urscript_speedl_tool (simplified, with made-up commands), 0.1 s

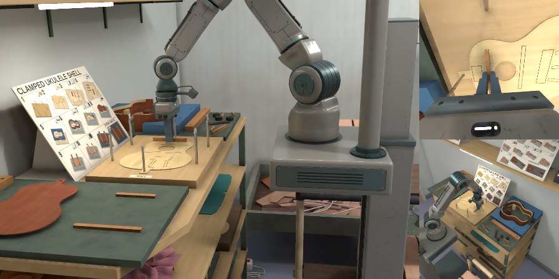R -143 416 1447, 0 100 -1, -21 -1 -98, 6. Base. Camera 1346, -1 28 96, 100 4 0

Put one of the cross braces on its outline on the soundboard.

speedl(in_tool([0.000, 0.000, 0.034, 0.00, 0.00, 0.00]), a=5)
rq_move(254)
set_base([0.000, 0.000, 0.00])
